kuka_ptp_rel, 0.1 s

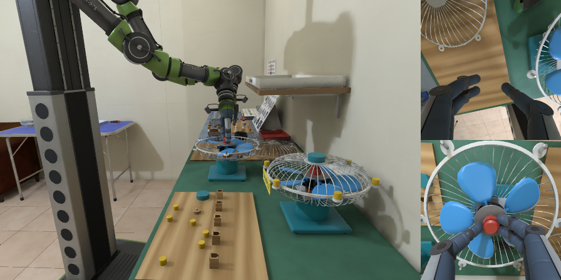R joints -35 37 39 -38 -91 -68, 583 45 158, 0 0 -100, -29 96 0, 23, tips 0 -22 144, 12 19 147, -12 18 147. L joints 13 19 72 38 -105 72, 558 268 172, 0 -1 -100, -18 -98 1, 36, tips 0 27 146, 12 -26 146, -12 -26 147. Torso joints 831. Base. Camera 764 -911 407, -24 94 -25, 97 24 -3

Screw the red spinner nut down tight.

R: PTP_REL {A1 0.14, A2 -3.37, A3 5.61, A4 0.07, A5 6.18, A6 -10.74}
R: GRIP(32.2)
R: SET_thumb({thumb_x 0.0, thumb_y -2.8, thumb_z 0.0})
R: SET_index({index_x 0.0, index_y 4.3, index_z -0.8})
R: SET_middle({middle_x 0.0, middle_y 3.6, middle_z 0.0})
L: PTP_REL {A1 0.03, A2 0.03, A3 -0.06, A4 0.00, A5 0.00, A6 -0.04}
L: GRIP(35.4)
